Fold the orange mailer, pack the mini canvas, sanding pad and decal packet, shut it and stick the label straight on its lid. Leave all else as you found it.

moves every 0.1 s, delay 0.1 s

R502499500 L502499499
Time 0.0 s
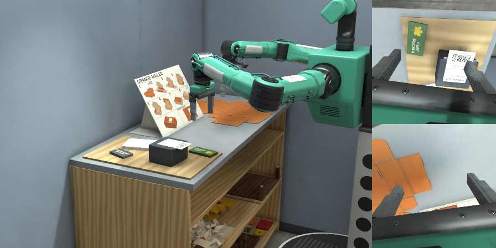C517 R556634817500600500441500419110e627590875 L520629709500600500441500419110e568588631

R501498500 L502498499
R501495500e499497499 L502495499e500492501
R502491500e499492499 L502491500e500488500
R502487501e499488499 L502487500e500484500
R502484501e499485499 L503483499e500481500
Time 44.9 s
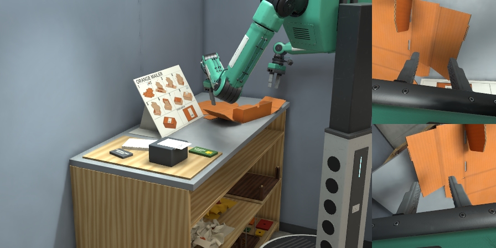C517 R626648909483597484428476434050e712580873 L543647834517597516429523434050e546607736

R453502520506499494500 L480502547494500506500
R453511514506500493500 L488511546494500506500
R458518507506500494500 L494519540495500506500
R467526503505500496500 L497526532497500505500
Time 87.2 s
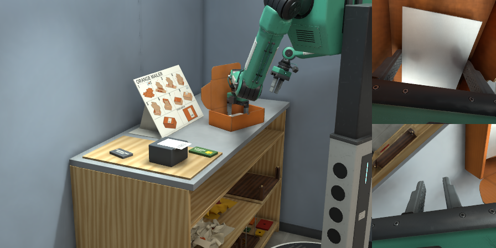C517 R620647876464593490427466441030e727576854 L568673835500600500564500423101e569608742

L500505498
L500501498
hold
hold
L499501498500499500510
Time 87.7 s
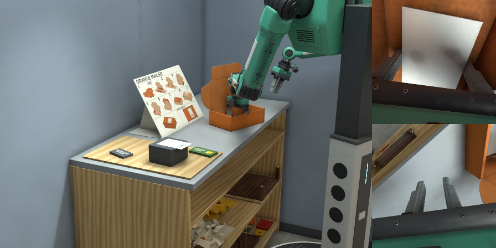C517 R621647876464593490427466441030e727576854 L568674835500600500563500423101e569608742

hold
L500500499
hold
L500494499
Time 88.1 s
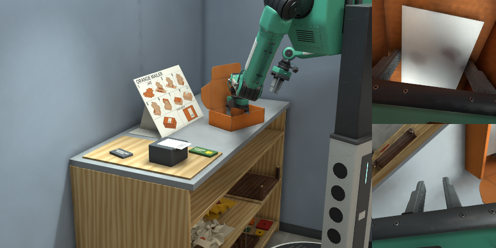C517 R620647876464593490427466441030e727576854 L567674835500600500564500423110e570608742

L500473499
L499451498
L496442495500501499500e488497498
L491445488500503499492e484497495
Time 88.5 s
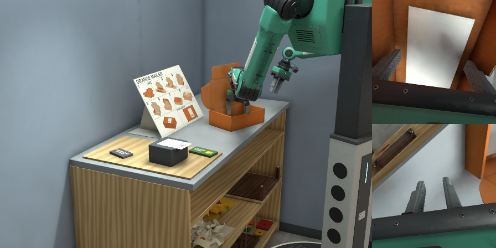C517 R621647876464593490427466441030e727576854 L567660834500600500564500423110e567608740

L479464472500506500500e479501481
L470485457499508500500e474504465
L464496449499509500500e472503457
L463498449500510500500e473500455
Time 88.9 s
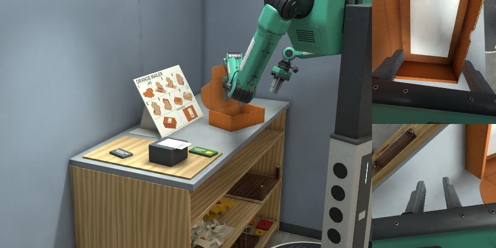C517 R620647876464593490427466441030e727576854 L557647821500600500556500417102e556609726

L464499449500510500500e474497454
L465499450499510500500e475495454
L464499451499510499500e475491455
L463499452500511499500e475488454
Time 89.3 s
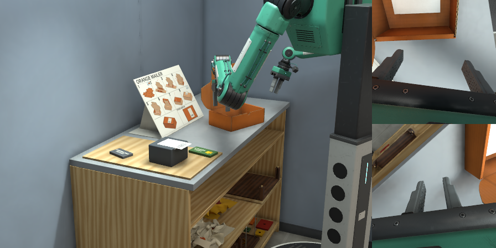C517 R621647876464593490427466441030e727576853 L541647800500600500542500409102e545607705

L460500453500511500500e476484456
L458500455500512500497
L456500458500514500500
L454501461500516500496
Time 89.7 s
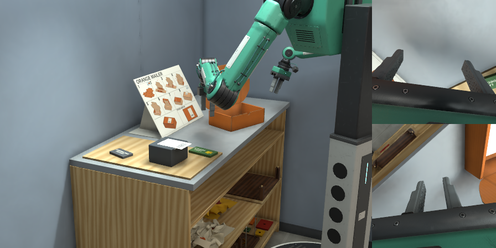C517 R620647876464593490427466441030e727576854 L523647780500600500525500403099e534599686

L452501464500517500500
L451501464500517500497
L451500465500517500500
L451500465500518500497
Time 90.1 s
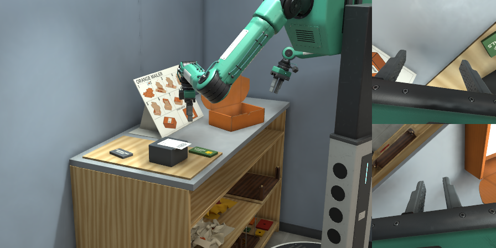C517 R620647876465593490427466441030e727576854 L501648764500600500499500400093e525588673

L450501465500518500500
L451501465500517500500
L452500466500517500500
L452500466500518501495
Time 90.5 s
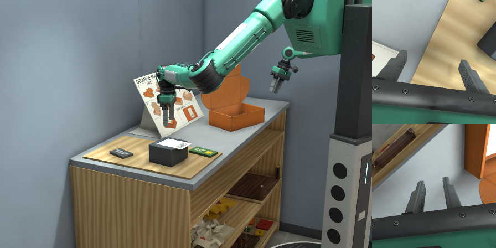C517 R620647876465593490427466441030e727576854 L479648750501600500472500404090e519578667

L451500465500518501500
L451501465500518500497
L452500466500518500500
L452500466500518501497
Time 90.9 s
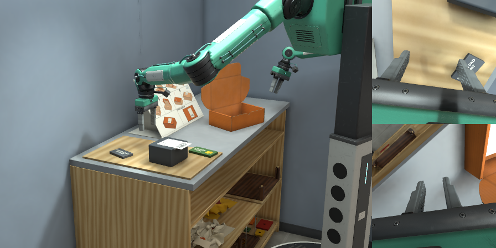C517 R620647876465593490427466441030e727576854 L456649735501600500447501415082e515572666

L452500466500518501500
L456500468500517500500
L474500481499510500500
L493499494499504501500
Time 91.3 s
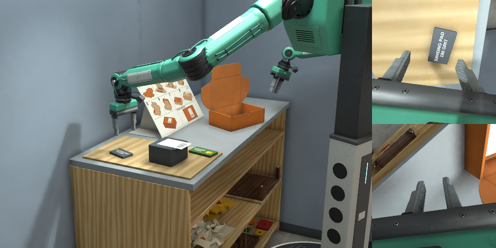C517 R620647876465593490427466441030e727576854 L436649722501600501428501430079e511569673

hold
hold
L502499500
hold
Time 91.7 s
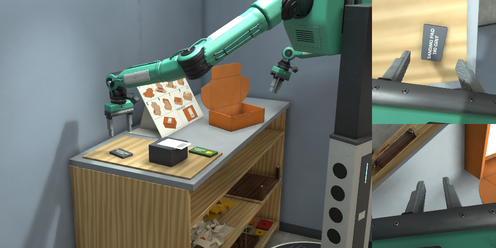C517 R620647876465593490427466441030e727576854 L435649721500600500427500432079e511569672

L501509501500499500500
L500527502500497500500
L500540503500497500500
L501543502500498501500
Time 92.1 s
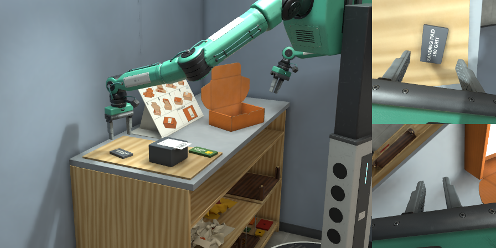C517 R620647876465593490427466441030e727576854 L435658722501600500429500430079e512574679

L502537501
L502527500
L502515499
L502505499
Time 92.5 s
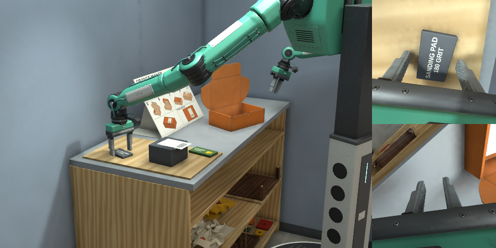C517 R620647876465593490427466441030e727576854 L435673722500600500430500429079e513579689

L502501499500500500472
hold
hold
hold
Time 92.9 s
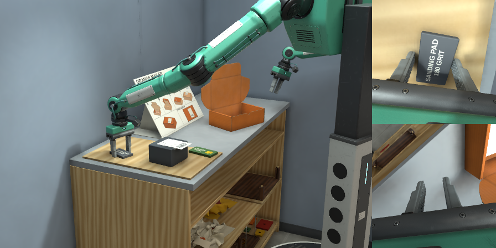C517 R620647876464593490427466441030e727576854 L435673722500600500430500429054e513579689

hold
L501501499500500500496
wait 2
L500476499
L501451499e495482464
L505440501e494475461
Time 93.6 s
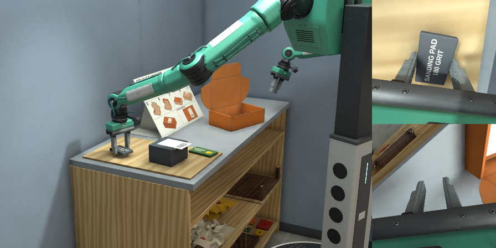C517 R620647876465593490427466441030e727576854 L435663722499600500430500429054e512575680

L513444506
L528461517
L542481528500501499500
L549493533
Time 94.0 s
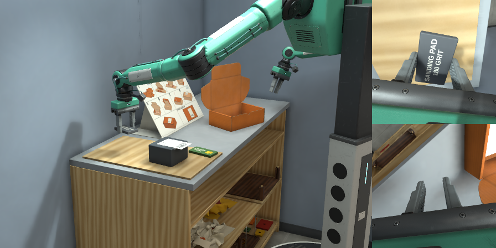C517 R620647876465593490427466441030e727576854 L446647729500600500429500430054e512569668

L552497534500502499500
L552499533
L552499533501501500500
L551499532500502500500
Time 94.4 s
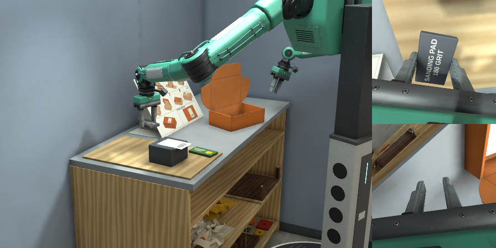C517 R620647876465593490427466441030e727576854 L468647744500600500428500431054e516572665

L551498533
L550499533500501500500
L550500533501502500500
L550499533
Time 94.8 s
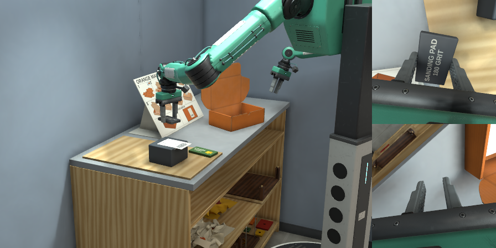C517 R620647876465593490427466441030e727576854 L490647758499600500426500433054e519579670

L550499532500502499500
L551499532
L550499533500501500500
L549500534500502500500
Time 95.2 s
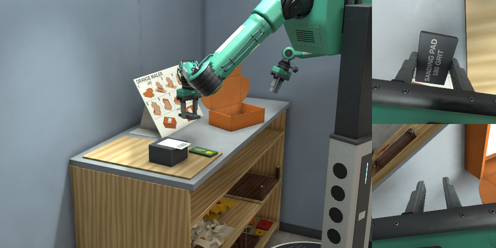C517 R620647876465593490427466441030e727576854 L512647772500600500424500434054e523588680

L547500535
L545500538
L543501540500501500500e513517543
L541501543
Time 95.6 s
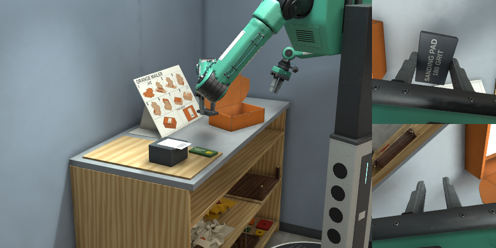C517 R620647876465593490427466441030e727576854 L532647789500600500423500436054e529597696

L539501545
L537502545
L536502545
L536502545
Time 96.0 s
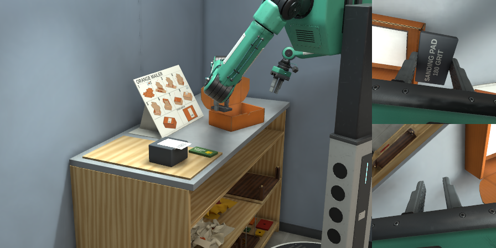C517 R620647876465593490427466441030e727576854 L549649809500600499423500436054e538602717

L537502545
L537502545
L536502545
L536502545e525492548
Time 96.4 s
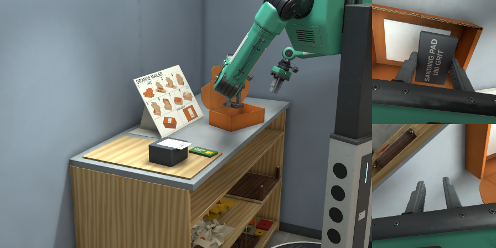C517 R621647876464593490427466441030e727576854 L566650830500600499423500436054e550602738

L533501541
L520500525
L506499507
L499499498501500500500
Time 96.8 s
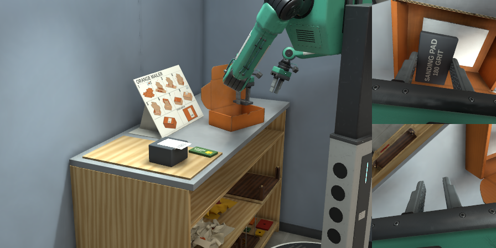C517 R621647876464593490427466441030e727576854 L575651842500600499423500436054e557600750

hold
L500502498
L500516499
L499531499
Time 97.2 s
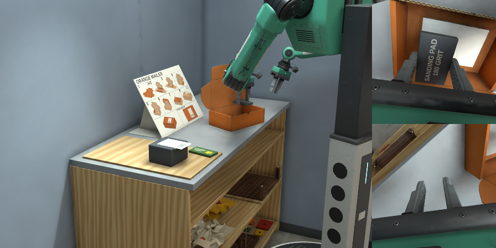C517 R620647876464593490427466441030e727576854 L575654842500600500423500436054e558600750

L499538498
L499536498
L499526498
L500515498
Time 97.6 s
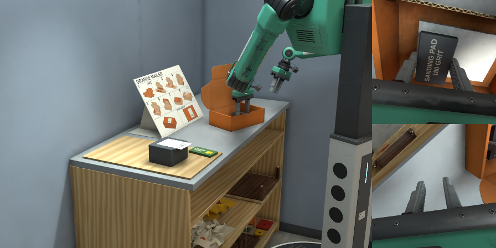C517 R621647876464593490427466441030e727576854 L575669842500600500423500436054e561601750

L500506498
hold
hold
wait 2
L500499499500500500511
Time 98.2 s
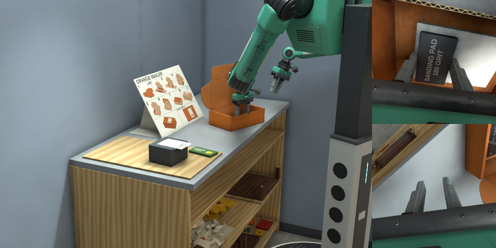C517 R620647876464593490427466441030e727576854 L575671841500600500423500436054e562602750

hold
hold
hold
L500486499
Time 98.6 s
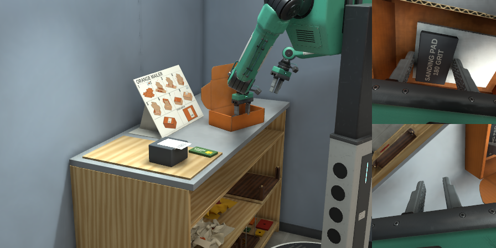C517 R621647876464593490427466441030e727576854 L575671842500600500423500436065e562602750

L500462499
L496448494e483495496
L490450486500499500500e478496491
L481463475500499500504
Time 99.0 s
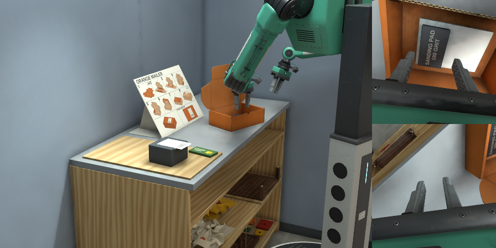C517 R621647876464593490427466441030e727576854 L573652839500600500423500436065e555601747

L471481463500499500500
L466495454
L464499451499498499500
L464499452
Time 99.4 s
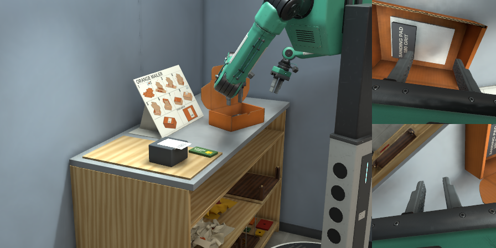C517 R620647876464593490427466441030e727576854 L559647821500600500424500434069e545603730

L464499453500499500500
L464499453500499500500
L465500453500498500500e479491454
L466500452
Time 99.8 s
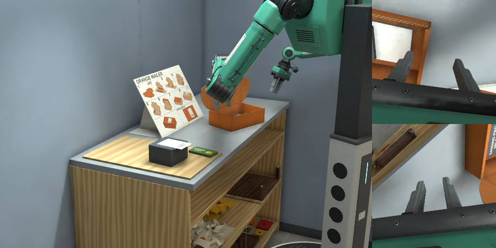C517 R621647876464593490427466441030e727576854 L543647801500600501426501433069e535601709

L467499451500498500500
L471500449499497500503
L476500447499497500500
L481501445500497500500
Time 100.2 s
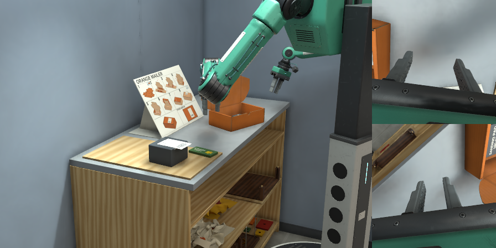C517 R620647876464593490427466441030e727576854 L530647779500600500428500430072e529595686

L487502443500496500500
L490502441500495500504
L493502442500495500500
L494502442500495500503
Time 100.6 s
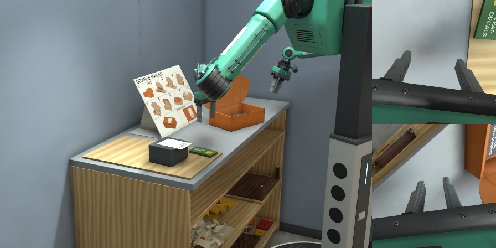C517 R620647876464593490427466441030e727576854 L524648754500600501433501426076e527584661

L494502442500495500500
L494502442499495501500e494452457
L494502441499495501500
L496501455500496500500
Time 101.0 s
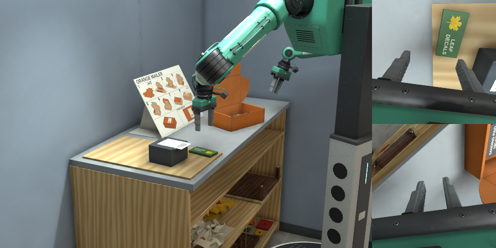C517 R620647876465593490427466441030e727576854 L521649729500600500439500421079e525562642

L499500479
L500500496500500500503
hold
L501499500
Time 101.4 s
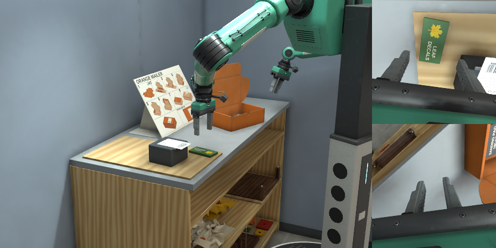C517 R620647876465593490427466441030e727576854 L521650724500600501440500420082e524556639

hold
hold
hold
hold
hold
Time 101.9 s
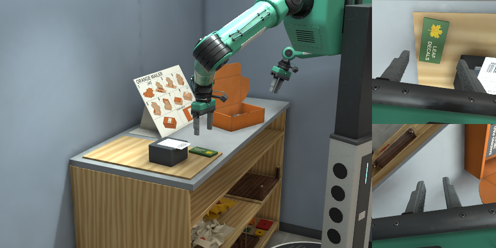C517 R620647876465593490427466441030e727576854 L521650724500600500440500420082e524556639

hold
hold
hold
L502499499
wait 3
L501518501
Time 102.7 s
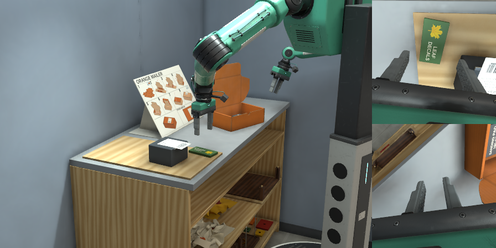C517 R620647876465593490427466441030e727576854 L521650724500600500440500420082e524556639

L501537502
L502543501
L501540500
L502532499
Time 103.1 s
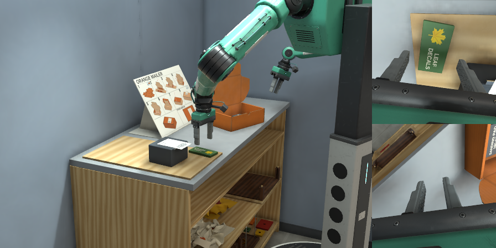C517 R620647876465593490427466441030e727576854 L521665725500600500440500420082e530570642

L502521500500500500500
L501510500
hold
hold
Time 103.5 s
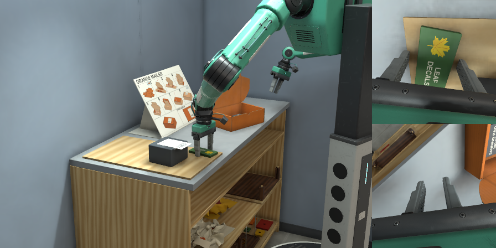C517 R620647876465593490427466441030e727576854 L521673725500600500440500420082e532574643

L501499499500500500471
hold
hold
hold
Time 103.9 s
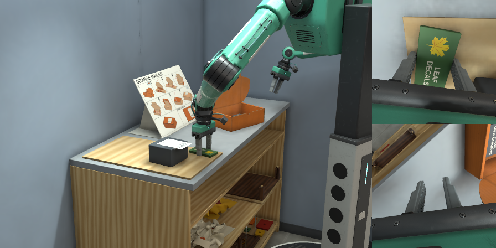C517 R620647876465593490427466441030e727576854 L521673725500600500440500420057e532574643

hold
L501499499500500500495
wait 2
L500475500
L500451501
L500443503
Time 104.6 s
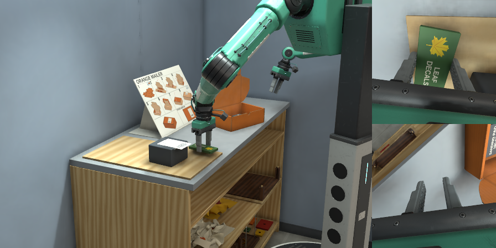C517 R620647876465593490427466441030e727576854 L521663725500600500440500420056e529567641

L501447510500501500500
L504464528500503500500
L506481545500505500500
L507493555500506500500
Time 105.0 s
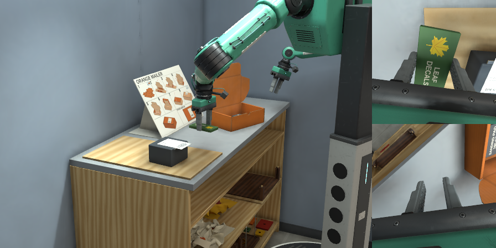C517 R620647876465593490427466441030e727576854 L522647733500600500437500422056e525563642

L507498557500507500500
L507500556500507500500
L507500556500506500500
L509500556501506500500
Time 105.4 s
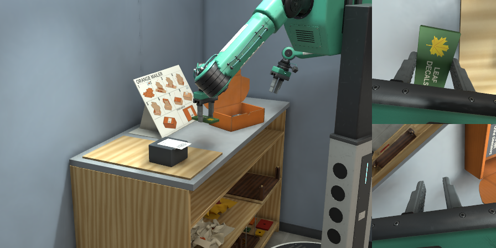C517 R620647876465593490427466441030e727576854 L525647761500600499429500429056e526587668

L511500554501506500500
L515501553500505501500
L518502552500504501500
L523502551
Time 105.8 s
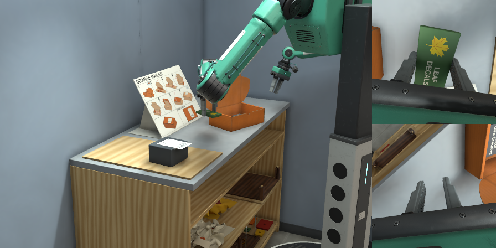C517 R620647876465593490427466441030e727576854 L532647785500600499424499435056e529596692

L527502549501501500500
L530502547
L531503545
L531503545
